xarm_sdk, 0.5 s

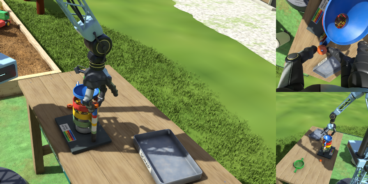R 487 362 981, 0 0 -100, -12 99 0, 29, tips 0 -28 175, 30 115 165, 0 24 177, -30 116 164. Base. Camera 1096 -392 1652, -41 75 -52, 83 54 12
arm.set_servo_cartesian([487.0, 361.8, 980.5, -179.9, 0.2, -173.3])
arm.set_gripper_position(160)
arm.move_thumb(0.0, -27.9, 175.4)
arm.move_index(30.3, 115.1, 164.9)
arm.move_middle(0.0, 24.1, 177.0)
arm.move_ring(-30.3, 116.0, 163.8)
base.move(0.0, 0.0, 0.0)

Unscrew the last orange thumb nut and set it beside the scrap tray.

arm.set_servo_cartesian([487.0, 360.9, 981.3, -179.9, 0.2, -181.7])
arm.set_gripper_position(180)
arm.move_thumb(0.0, -30.7, 175.4)
arm.move_middle(0.0, 25.0, 177.1)
arm.move_ring(-30.3, 116.5, 164.0)
